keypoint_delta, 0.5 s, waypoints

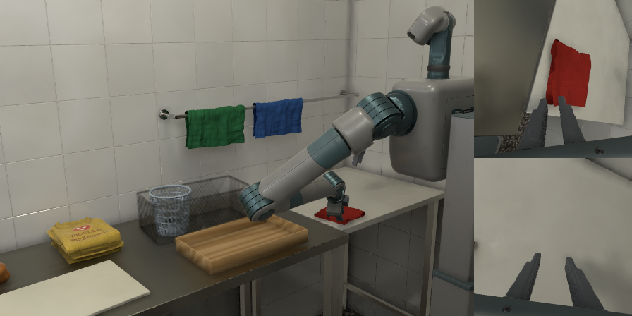R 555 550 2136, -22 96 16, 57 -1 82, 46. L 391 660 1722, 28 70 66, 28 -71 64, 20. Base. Camera 710, -1 24 97, 100 2 0

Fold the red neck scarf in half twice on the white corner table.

R500500500 L458456521537525456510525449 B500500500
